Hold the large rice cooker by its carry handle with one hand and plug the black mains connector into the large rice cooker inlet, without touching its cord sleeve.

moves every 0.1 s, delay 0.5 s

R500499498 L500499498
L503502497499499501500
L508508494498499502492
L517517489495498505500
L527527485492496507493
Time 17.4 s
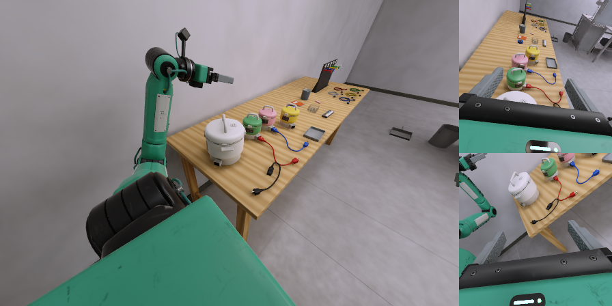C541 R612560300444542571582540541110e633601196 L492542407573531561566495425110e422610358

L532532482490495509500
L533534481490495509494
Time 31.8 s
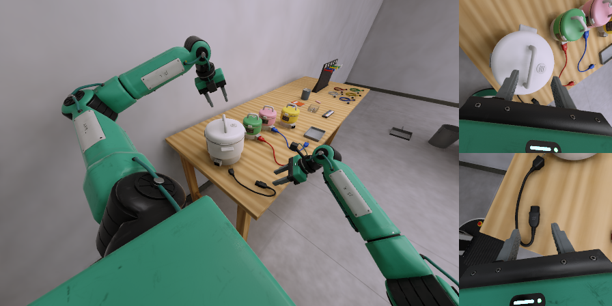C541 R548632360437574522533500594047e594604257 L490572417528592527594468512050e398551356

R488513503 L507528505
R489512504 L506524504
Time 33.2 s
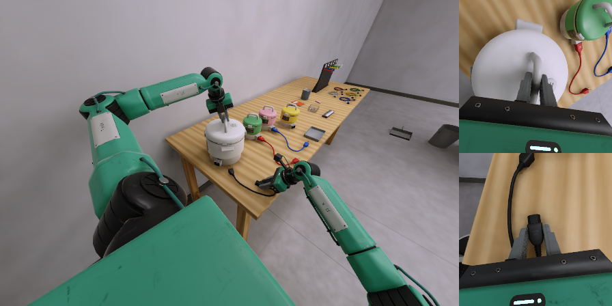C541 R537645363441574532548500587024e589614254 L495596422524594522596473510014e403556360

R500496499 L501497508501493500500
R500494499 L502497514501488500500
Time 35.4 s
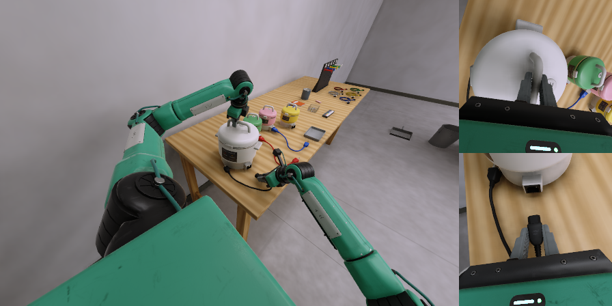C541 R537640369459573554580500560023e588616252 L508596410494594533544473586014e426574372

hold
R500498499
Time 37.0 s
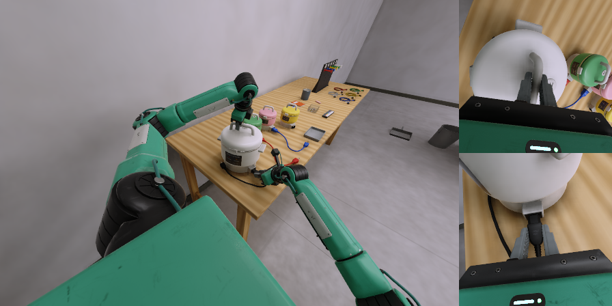C541 R533640376457566562582500557023e584618254 L510596407494594533541472587014e428576373

R492500510503500502500 L503513497499501501500
R491500512504500502500 L503514497
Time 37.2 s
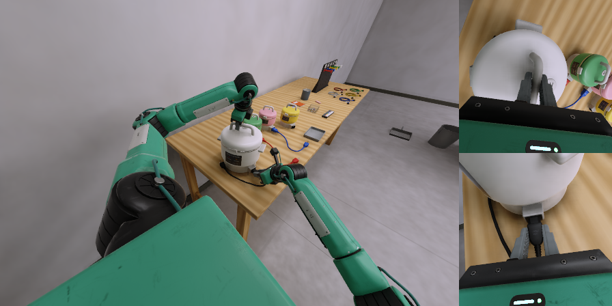C541 R533640377457566562582500557023e583618256 L510596407494594533541472587014e428576374

R490500514 L503515497
R489500514504501502500 L503516496
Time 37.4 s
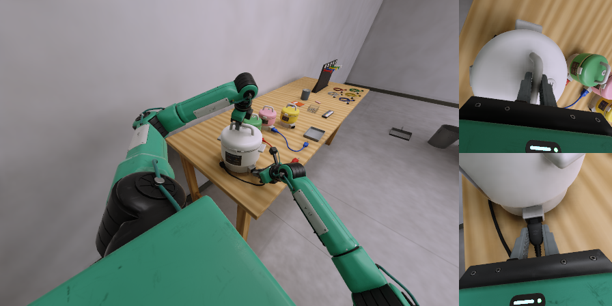C541 R532640378458566562582500557023e582617257 L510596408494594534541472587014e427576374

R489500513e492497507 L504516495
R489500513e493496507 L504516494497503501500
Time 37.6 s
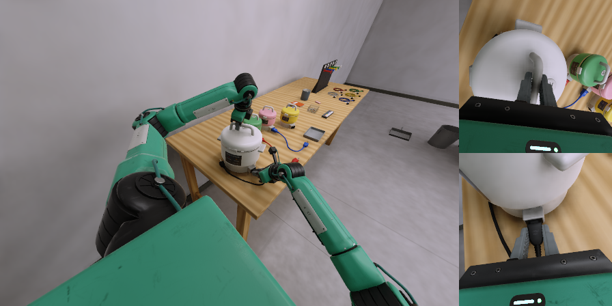C541 R532640379458566562583500557023e581617258 L510596408494594534540471587014e427576374

hold
R490499510
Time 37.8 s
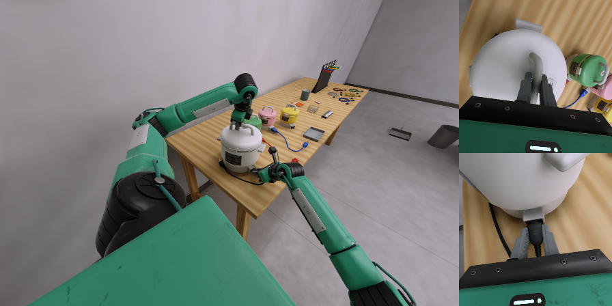C541 R531640380457565563582500557023e580617259 L510596408494594534540471587014e427576375

hold
hold
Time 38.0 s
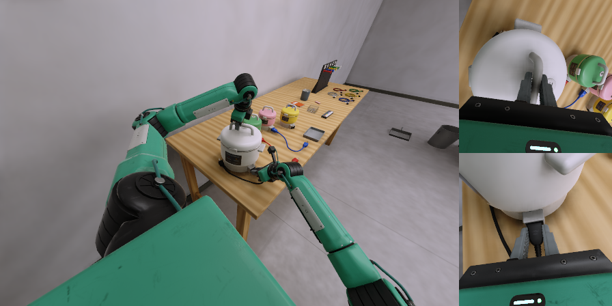C541 R531641381457565563582500557023e580616259 L510596409494594535540470587014e427576375

R493499505501501501500 L503515496
R496498502500501500500 L502513497
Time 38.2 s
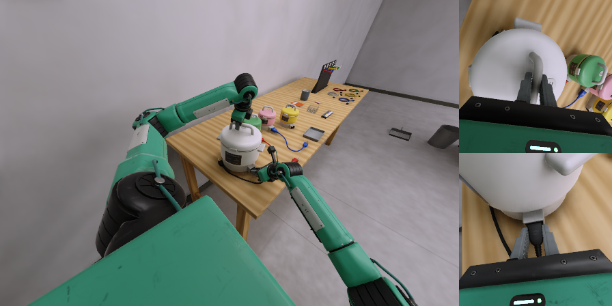C541 R530641382456564563582500557023e580616260 L510596408494594535540470587013e427576375

R499498498499501499500 L501511497
R501498495 L501508496
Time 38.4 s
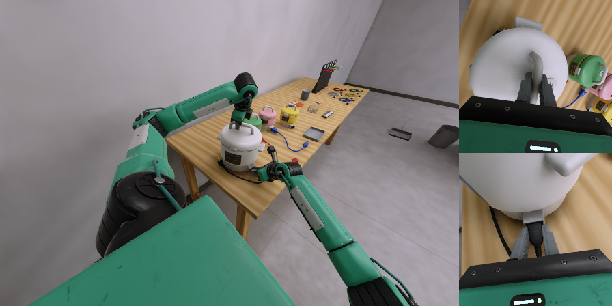C541 R530641382456564563582500557023e580616259 L510596408494594535540470587014e427576375

R501498494500500499500 L501507494499501502500
hold
R501499497 L502506496
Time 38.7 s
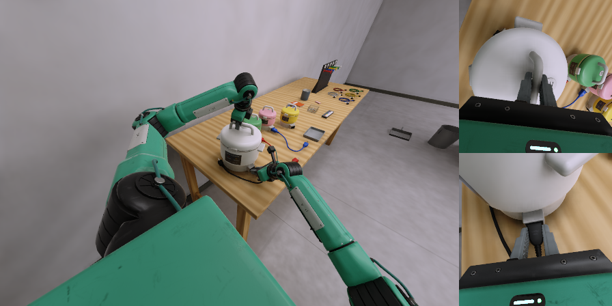C541 R531640381456564563582500557023e581615259 L510596408494594534540471587014e427576374

R500499498500500500500 L502506497
R499499499 L501506498
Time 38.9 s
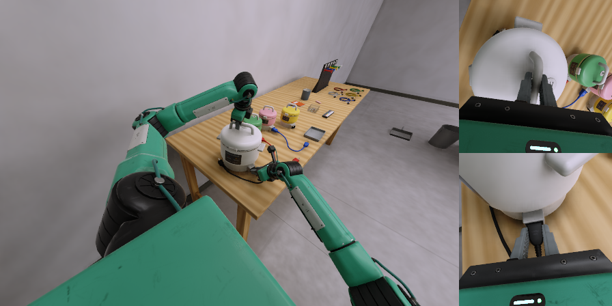C541 R531640380458565563583500556023e582615257 L510596408495594533541472587014e427575373

hold
R500499499
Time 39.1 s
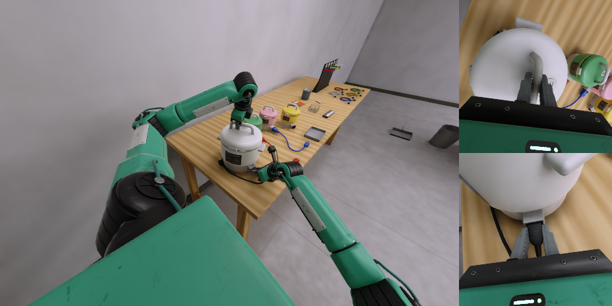C541 R531640379458566562583500556023e583615257 L511596407495594533541472587014e428575373

hold
R501499497 L501506497
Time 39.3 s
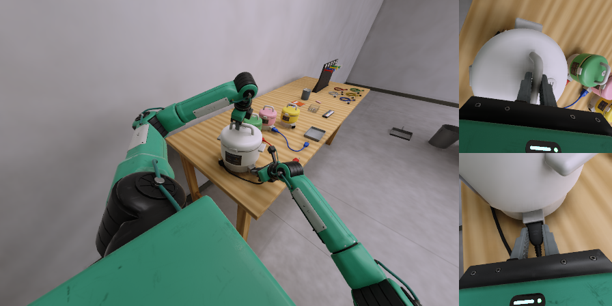C541 R531640379458566562583500556023e583615257 L511596407494594533541472587014e428576373

R502499496
R502499496
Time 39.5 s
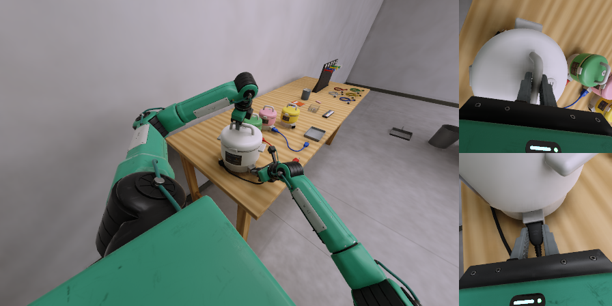C541 R531640379458566562583500556023e582615257 L511596407494594533541472587014e428575373

L502506498
hold
hold
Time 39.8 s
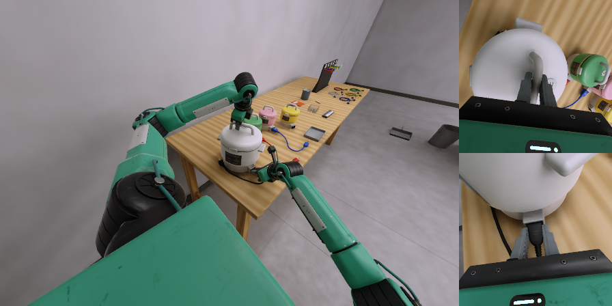C541 R531640379458566562583500556023e583615257 L510596407494594533541472587014e428575373

R500499498500499500522 L501502498
L501499497
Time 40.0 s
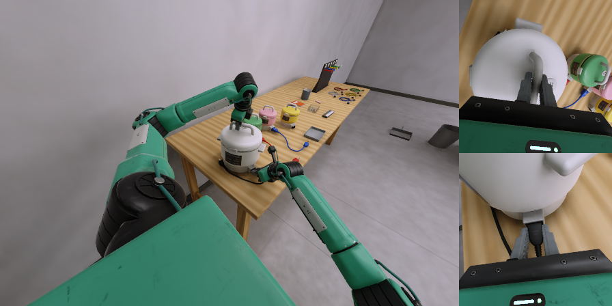C541 R532640379458566562583500556023e583615257 L511596407495594533541472587014e428576373

R503495495 L501498497
R505490491
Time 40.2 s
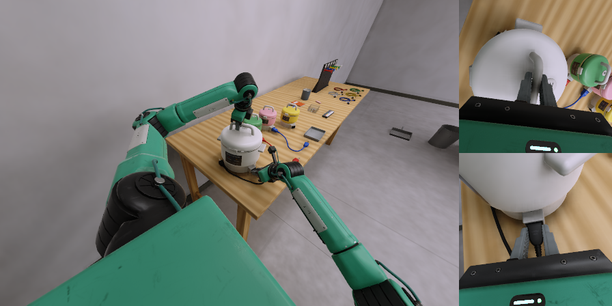C541 R532640379458566562583500556023e583615257 L511596407494594533541472587014e428576373

R509483484
R513478479500500500503
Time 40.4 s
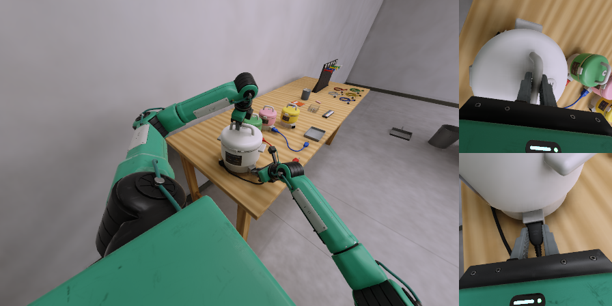C541 R532640379458566562583500556025e583615257 L511596407494594533541472587014e428576373

R515472477 L498498500499504500500
R515468477500500500508 L496497503500507501500
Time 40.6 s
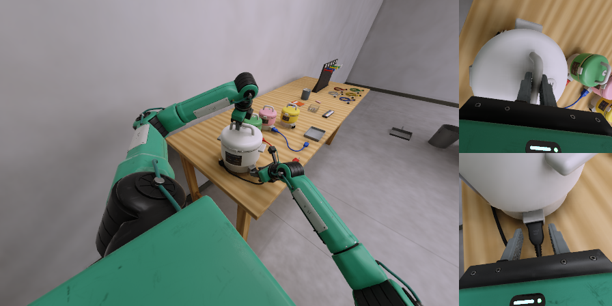C541 R531640378458566562582500557045e584615256 L511596406494594533541472587014e428576373

R514462477 L490497507500512501500
R513458478500500500504 L486496510500515501500
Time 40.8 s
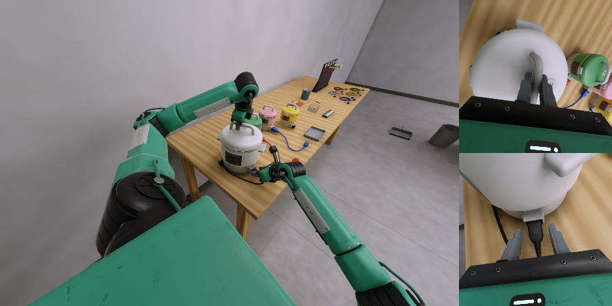C541 R533637376458566562582500557045e587615254 L511596406494594533541472587014e428576373

R510464482 L484496512500517501500
R506476488e507494498 L484496512500517500500
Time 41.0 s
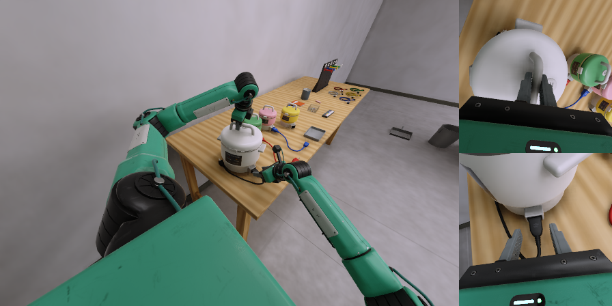C541 R536633372458566562582500557048e591615251 L511596406494594533541472587014e427575373

R504488493 L485496512500518500500
L485496512501518500500
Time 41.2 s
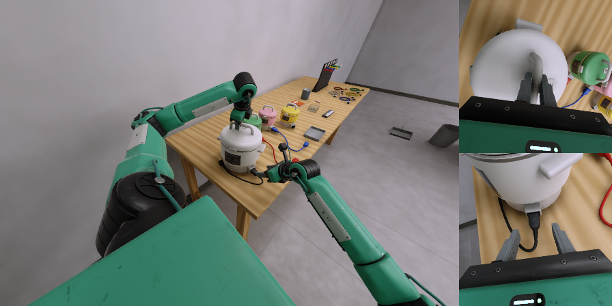C541 R539623366458566562583499556056e596613249 L509596408497594533549473583014e424574372

L485496512501517500500
L485496511500517500500
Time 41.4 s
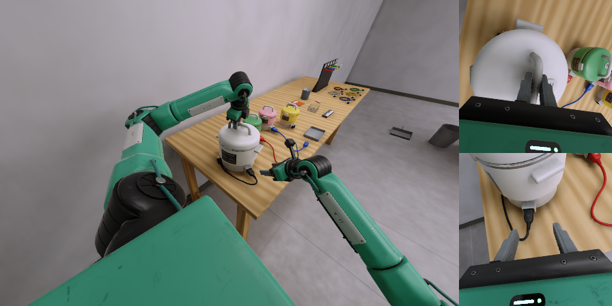C541 R542617363458566562583499556060e600610248 L507596410500594533557473578014e419571370

L485497511500517501500
L486497510501516501500
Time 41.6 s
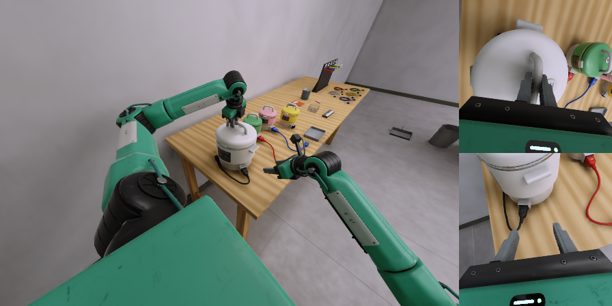C541 R543613361458566562583499556060e601610247 L504596413504595532567473570014e414567368

L489497507501512500500
R500499499 L491498505500508500500
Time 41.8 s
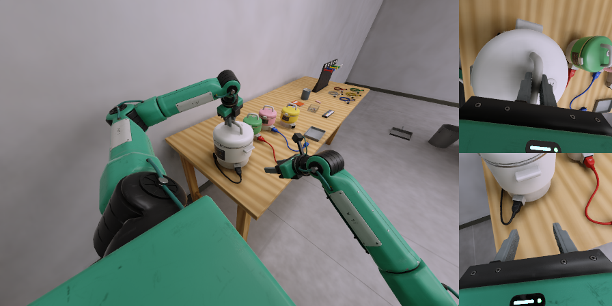C541 R543613361458566562583500556060e601610247 L501596416509594532575473560014e410563365

L495498502500504500500
hold
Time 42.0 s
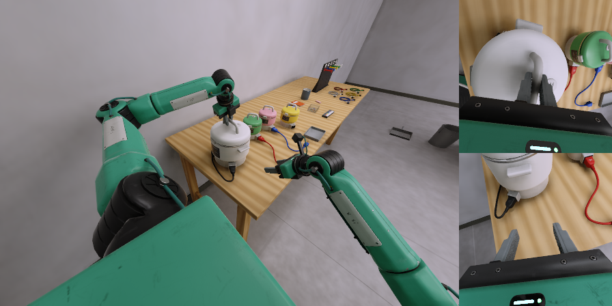C541 R543613361458566562583500556060e601610247 L498596418513594530583473549014e406560363

hold
L499498499500500500531
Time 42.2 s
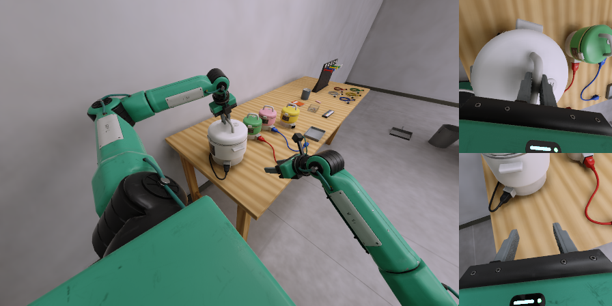C541 R543613361458566562582500557060e601610247 L496596421516594529588473540014e404557361

hold
L500499498
